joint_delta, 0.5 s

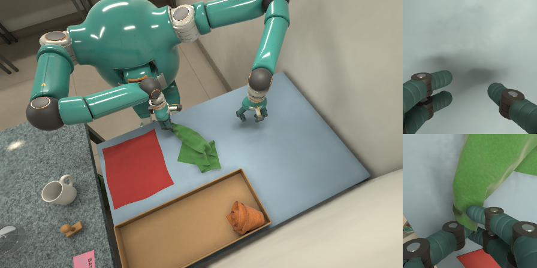R joints 121 29 -89 116 -92 73 -56, 340 69 64, 7 6 -100, 98 -20 6, 0, tips 0 -3 146, 12 5 147, -12 3 148. L joints 106 104 -91 117 -83 75 -66, 418 408 91, 0 3 -100, -19 -98 -3, 35, tips 0 26 145, 12 -25 146, -12 -25 146. Torso joints 403. Base. Camera 804 137 833, -44 7 -89, 25 97 -5

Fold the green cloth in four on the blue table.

R495496495502499500503500t500518490i500486493m500483491 L500496502503499501513501t500500500i500499500m500500500 B500500500
